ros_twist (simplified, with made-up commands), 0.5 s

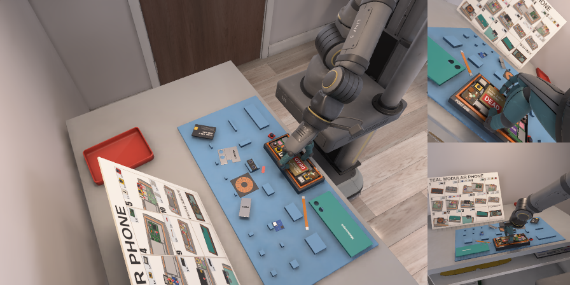R 356 235 847, 0 12 -99, 100 0 0, 23, tips 14 14 91, 14 63 92, 5 37 54. Base. Camera 684 509 1490, -23 -54 -81, -89 45 -4

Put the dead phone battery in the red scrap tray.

twist: {linear: {x: 0.001, y: 0.000, z: 0.031}, angular: {x: 0.00, y: 0.00, z: 0.00}}
gripper: {position: 0.008}
thumb: {thumb_x: 0.000, thumb_y: 0.000, thumb_z: 0.000}
index: {index_x: 0.000, index_y: 0.000, index_z: 0.000}
middle: {middle_x: 0.000, middle_y: 0.002, middle_z: -0.001}
cmd_vel: {linear: {x: 0.000, y: 0.000}, angular: {z: 0.000}}
